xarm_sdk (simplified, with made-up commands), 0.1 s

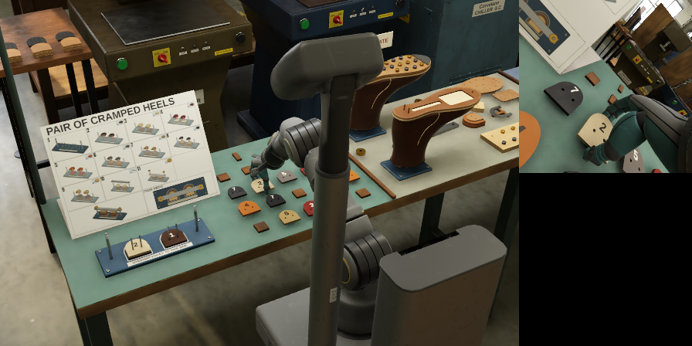R 626 -43 16, -1 0 -100, 100 2 -1, 55, tips 13 5 105, 18 73 105, 4 73 105. Base. Camera -726 586 1133, 74 -34 -59, -43 -90 -2
arm.set_servo_cartesian([626.3, -43.2, 15.9, -179.5, -0.1, 91.1])
arm.set_gripper_position(585)
arm.move_thumb(12.8, 4.7, 104.7)
arm.move_index(17.9, 72.9, 105.4)
arm.move_middle(3.7, 72.6, 105.1)
base.move(0.0, 0.0, 0.0)

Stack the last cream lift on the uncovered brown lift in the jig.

arm.set_servo_cartesian([626.4, -42.9, 22.1, -179.6, -0.1, 91.1])
arm.set_gripper_position(408)
arm.move_thumb(12.8, 11.1, 104.7)
arm.move_index(17.9, 68.4, 105.4)
arm.move_middle(3.7, 69.8, 105.1)
base.move(0.0, -0.1, 0.0)
